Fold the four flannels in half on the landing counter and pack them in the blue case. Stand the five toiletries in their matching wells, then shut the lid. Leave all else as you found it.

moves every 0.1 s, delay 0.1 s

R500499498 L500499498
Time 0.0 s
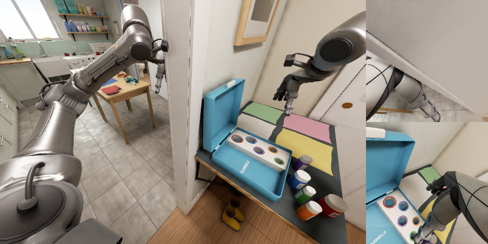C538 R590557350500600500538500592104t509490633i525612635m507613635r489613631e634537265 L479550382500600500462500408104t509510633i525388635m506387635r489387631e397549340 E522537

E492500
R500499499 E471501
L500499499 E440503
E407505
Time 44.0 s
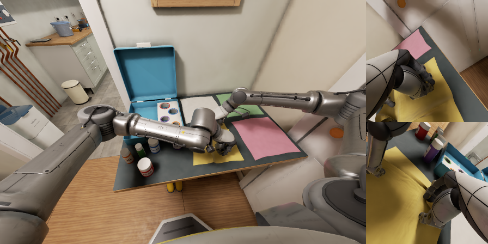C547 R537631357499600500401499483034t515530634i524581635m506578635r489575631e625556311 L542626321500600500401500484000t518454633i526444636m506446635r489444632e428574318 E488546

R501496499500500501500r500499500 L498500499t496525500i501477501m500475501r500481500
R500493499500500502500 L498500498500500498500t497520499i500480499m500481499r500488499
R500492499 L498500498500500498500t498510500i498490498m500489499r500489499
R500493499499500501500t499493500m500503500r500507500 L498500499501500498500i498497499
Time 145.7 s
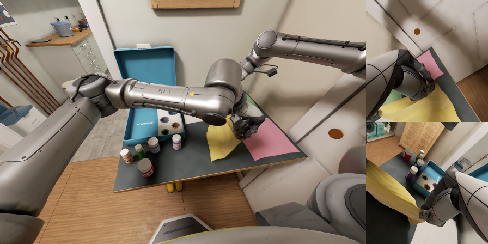C547 R545586364498600500401498483000t516533634i519549634m507549635r488552631e626530305 L548587315501600500401501483000t518455632i525440635m506451633r488448632e436550321 E488546

R510503500t502523492 L505503500501500499500t501486494
R509502500t502523492 L504502500t501486494
R507500500t502523492 L502501499t501486494
R504500500t502523492 L501501499t501486494
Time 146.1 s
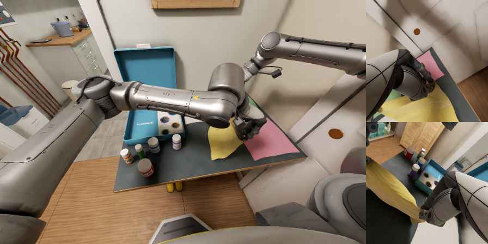C547 R550588364498600500401498483000t516533634i519549634m507549635r488552631e628530304 L551589315502600500401502483000t518455632i525440635m506451633r488448632e438552321 E488546

Rt502523492 Lt501486494
R500499499t502523492 L500499498t501486494
Rt502523492 Lt501486494
Rt502523492 Lt501486494
R499499498t502523492 Lt501486494
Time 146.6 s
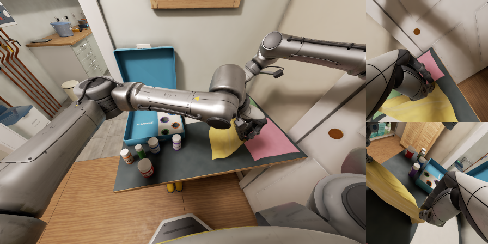C547 R551588365498600500401498483000t516533634i519549634m507549635r488552631e628530303 L552589315502600500401502483000t518455632i525440635m506451633r488448632e439552321 E488546

Rt502523492 Lt501486494
Rt502523492 Lt501486494
Rt502523492 Lt501486494
R499500499t502523492e498498502 L500500499t501486494
R500503499t502523492 L501502499t501486494
R501506499t502523492 L503505499t501486494
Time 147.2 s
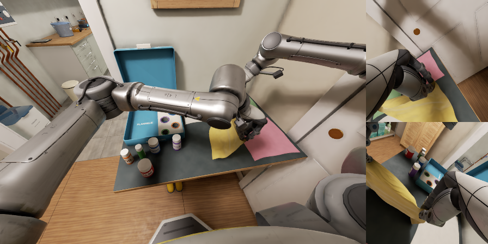C547 R551589365498600500401498484000t516533634i519549634m507549635r488552631e628530303 L552589315502600500401502483000t518455632i525440635m506451633r488448632e439552321 E488546

R503510499t502523492 L505508500t501486494
R504513499t502523492 L506511500500500501500t501486494
R504515499t502523492 L506512500t501486494
R504517500t502523492 L507513500t501486494
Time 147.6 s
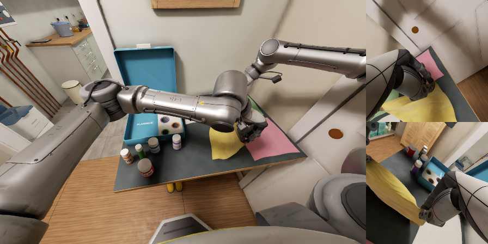C547 R553594365498600500401498483000t516533634i519549634m507549635r488552631e629531303 L554594316501600500401501483000t518455632i525440635m506451633r488448632e441554321 E488546

R504517500500500500500t502523492 L508514500t501486494
R505517499t502523492 L508515501t501486494
R506517500t502523492 L509515501t501486494
R507518500t502523492 L509516500t501486494
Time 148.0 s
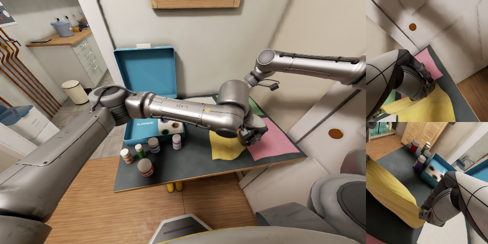C547 R555602365498600500401498483000t516533634i519549634m507549635r488552631e629534303 L558600317501600500401501483000t518455632i525440635m506451633r488448632e445558321 E488546

R507518500t502523492 L509516500t501486494
R505516499t502523492 L507515500t501486494
R501512499t502523492 L502512499t501486494
R494507498t502523492e496502506 L494508497t501486494
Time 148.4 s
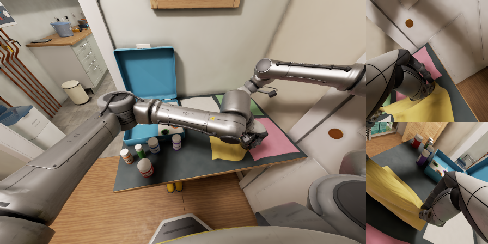C547 R558610366498600500401498483000t516533634i519549634m507549635r488552631e629537303 L562608317500600500401500483000t518455632i525440635m506451633r488448632e448563320 E488546

R486504496t502523492 L485505496t501486494
R481503495t502523492 L480505496t501486494
R481504496t502523492 L479506496t501486494
R483504496t502523492 L481507495t501486494
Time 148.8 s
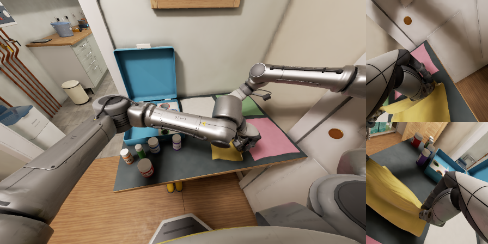C547 R552613365498600500401498483000t516533634i519549634m507549635r488552631e628538306 L556611316501600501401501483000t518455632i525440635m506451633r488448632e443566320 E488546

R483505496t502523492 L483507496t501486494e484502500
R484507496t502523492 L483508497t501486494
R484508496t502523492 L483509496t501486494
R485508496t502523492 L483510497t501486494
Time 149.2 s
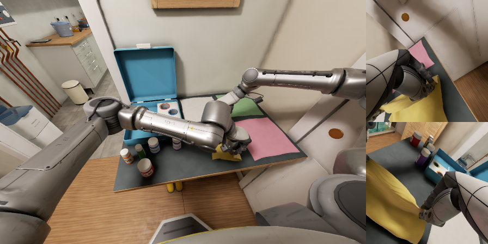C547 R545616363498600500401498483000t516533634i519549634m507549635r488552631e626540309 L548614315501600501401501483000t518455632i525440635m506451633r488448632e435568320 E488546

R485508497t502523492 L484510497t501486494
R486509497t502523492 L484511496t501486494
R487510496t502523492 L486511496t501486494
R489509497t502523492e493503508 L487511498t501486494
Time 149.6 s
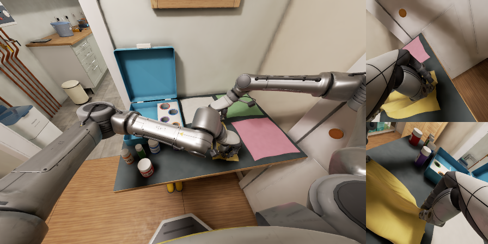C547 R539620363498600500401498483000t516533634i519549634m507549635r488552631e624542312 L542619314501600500401501483000t518455632i525440635m506451633r488448632e429572318 E488546

R490509497t502523492 L489511497t501486494
R492507498t502523492 L491509498t501486494
R495505498t502523492 L493507498t501486494
R496502499t502523492 L496504498t501486494
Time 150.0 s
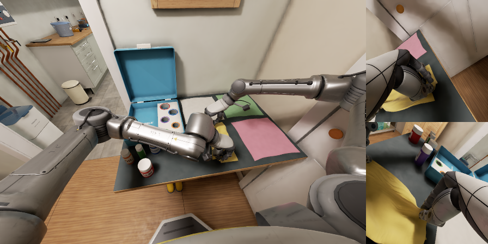C547 R536624362498600500401498483000t516533634i519549634m507549635r488552631e622544314 L537624313501600500401501483000t518455632i525440635m506451633r488448632e424576317 E488546

R498500499t502523492 Lt501486494
Rt502523492 Lt501486494
Rt502523492 Lt501486494
Rt502523492 Lt501486494
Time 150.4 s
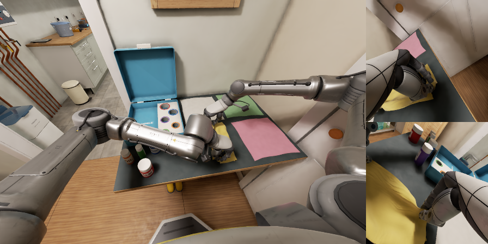C547 R535625362498600500401498483000t516533634i519549634m507549635r488552631e621544315 L537625313501600500401501483000t518455632i525440635m506451633r488448632e423577316 E488546

Rt502523492 Lt501486494
Rt502523492 Lt501486494
Rt502523492 Lt501486494
R498500499t502523492 L498501499t501486494
R496502499t502523492 L496503499t501486494
R494503499t502523492 L495504499t501486494
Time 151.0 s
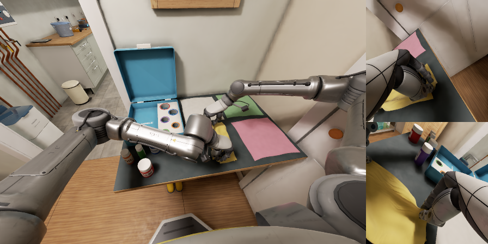C547 R535625362498600500401498483000t516533634i519549634m507549635r488552631e621544315 L536626313501600500401501483000t518455632i525440635m506451633r488448632e423577316 E488546

R494503500t502523492 L495504499500501499500t501486494
R497502500t502523492 Lt501486494
Rt502523492 L498500499t501486494
R499499498t502523492 Lt501486494i498513495
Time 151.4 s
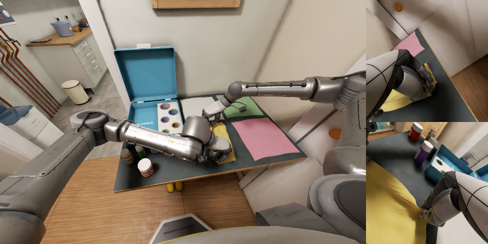C547 R533627363498600500401498483000t516533634i519549634m507549635r488552631e620546316 L535627313502600500401502484000t518455632i525440635m506451633r488448632e421578316 E488546

Rt502523492 Lt501486494
Rt502523492 Lt501486494
Rt502523492 Lt501486494
Rt502518494i503495498m500501499r500504501 Lt500491496i498508497m500498500r500496501
Rt500503498i504507502m500512501r500510501 Lt498507500i499494499m500489501r500487501
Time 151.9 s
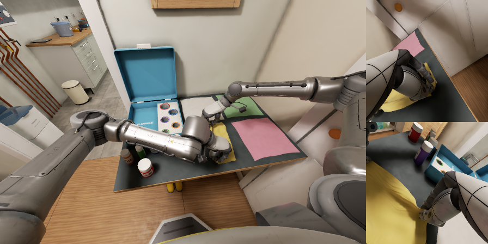C547 R533627362498600500401498483000t516533634i519549634m507549635r488552631e620546316 L535627313502600500401502484000t518455632i525440635m506450633r488448632e421578316 E488546

Rt498490500i503526503m501525502r500522501 Lt496522502i500482500m501472502r500475501
Rt498485500i502531502m499525501r500525500 Lt496526503i500479501m500475502r500475500
Ri502524500m499516500r500517499 Lm500482501r500485499
Ri501512498m499509499r500509499 Lt499507500i500494500m500492500r500493499
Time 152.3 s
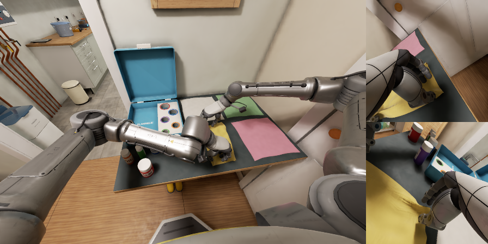C547 R533627362498600500401498483035t514524634i524575637m507575636r488577632e620546316 L535627313502600500401502484037t514476634i525421636m506424635r488422633e421578316 E488546

hold
hold
hold
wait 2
R499495499 L499495499
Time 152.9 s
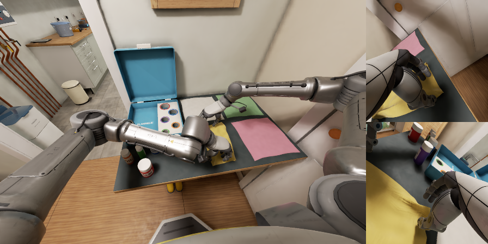C547 R533627362498600500401498483046t514520634i525582635m506581635r488582631e620546316 L535627313502600500401502484045t514480634i525418635m507419635r488418632e421578316 E488546

R499490499 L499490500
R500484499 L500484500500499500500
R500481499 L500481499
R501481499 L500481500
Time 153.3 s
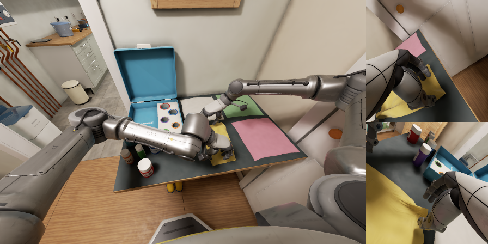C547 R533623362498600500401498483046t514520634i525582635m506581635r488582631e620544316 L535623314502600500401502484045t514480634i525418635m507419635r488418632e421575316 E488546

R502483499499500500500 L501483501
R504486500 L505486501
R507489501 L509489502
R513491502 L513491503
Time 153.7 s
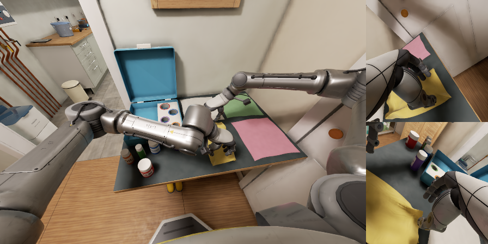C547 R534616363498600499401498483046t514520634i525582635m506581635r488582631e622541314 L536616315502600500401502483045t514480634i525418635m507419635r488418632e423570318 E488546

R517492502 L517492504
R521494502e506494492 L522493504
R524495503 L525495505
R524495503 L525496505
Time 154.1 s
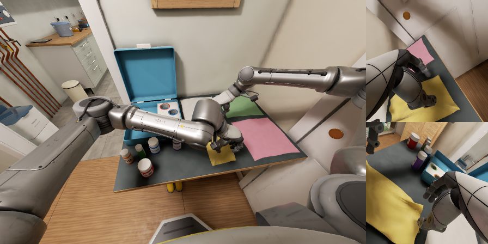C547 R542613364498600499401497483046t514520634i525582635m506581635r488582631e624539311 L544613317501600500401501483045t514480634i525418635m507419635r488418632e430567320 E488546

R522497503 L523497505500499500500
R518498502 L518498504
R512498501 L512498502
R506499500 L506498500
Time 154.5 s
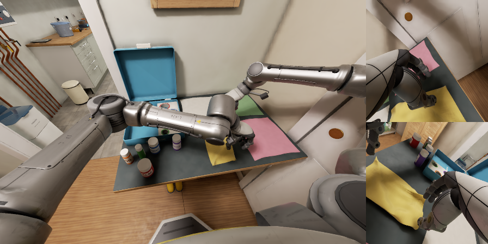C547 R551612366497600499401497484046t514520634i525582635m506581635r488582631e627538307 L554612319501600499402501483045t514480634i525418635m507419635r488418632e440565320 E488546

L501499499
hold
hold
R499502499 L499502499
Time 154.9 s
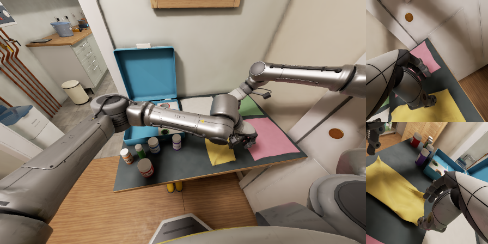C547 R553612366498600499401498484046t514520634i525582635m506581635r488582631e628538306 L556612320501600500402501483045t514480634i525418635m507419635r488418632e442565320 E488546

R499505499 L499506499
R499510499500500501500 L499511499500501500500
R499514500 L498514500500501501500
R499517500 L497517500
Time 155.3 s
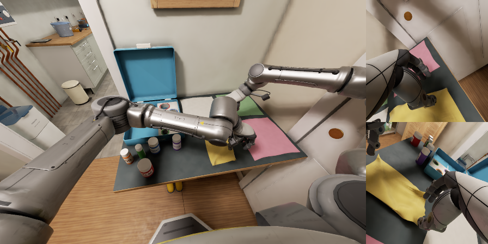C547 R553614366497600499401497483046t514520634i525582635m506581635r488582631e627539307 L556615320501600500401501483045t514480634i525418635m507419635r488418632e442567320 E488546

R499518500501500501500 L497519500
R498519500 L497520499
R498519500500500501500e496510506 L498520499501500501500
R499518499e496509506 L498518500
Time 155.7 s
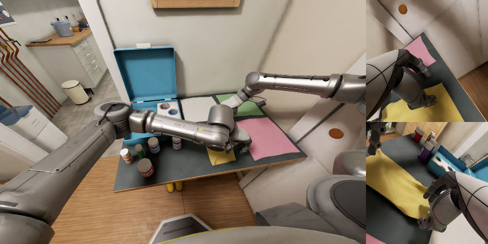C547 R553623367496600499402496483046t514520634i525582635m506581635r488582631e627544308 L555623320500600500401500483045t514480634i525418635m507419635r488418632e441572319 E488546

R499515499e497509504 L498515500
R499511499501500501500e498508503 L498511499
R499507499 L498508499500501500500
R500503499
